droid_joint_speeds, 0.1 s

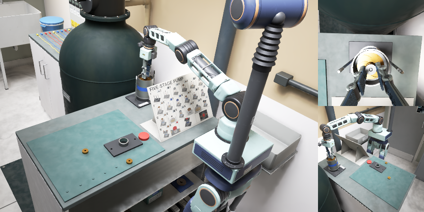R joints 1 68 -21 32 20 78 -29, 743 -79 182, 8 -1 -100, 29 -96 3, 26. Torso joints 446. Base. Camera -464 911 974, 61 -57 -55, -64 -76 8

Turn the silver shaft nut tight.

[-0.01, 0.17, -0.22, -0.30, 0.19, 0.19, 2.08, 0.85, 0.000, 0.000, 0.000, 0.00]
